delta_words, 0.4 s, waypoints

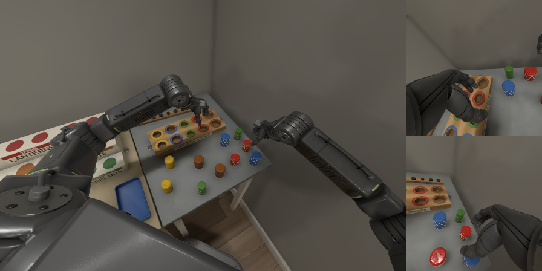R 196 475 375, -35 94 4, 35 9 93, 50, tips 13 8 105, 20 71 105, 5 70 105, -8 34 56, -18 33 50. L -3 444 449, 19 97 -12, -36 -5 -93, 48, tips 13 -9 105, 20 -69 106, 5 -69 105, -8 -34 55, -18 -33 50. Base. Head 22 51. Camera 618, 0 77 63, 100 0 0

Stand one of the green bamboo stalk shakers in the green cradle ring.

R left 26 down 28 away 99 tipnear 1 ccw 1 tipright 14 open 1t500500500i500500500m500500501r500500500l500500499 L right 0 tipaway 0 open 1t500501500i500500500m500499500r500500500l500500500 B500500500 E499500
